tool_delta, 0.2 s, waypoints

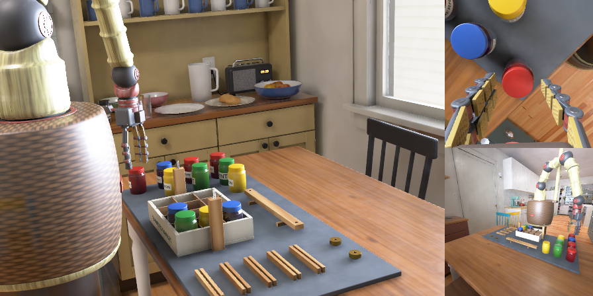R -317 485 1692, 0 100 -1, -39 -1 -92, 66. Camera 608, -2 26 96, 100 7 0

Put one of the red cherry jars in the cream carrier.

R499498515500500500500
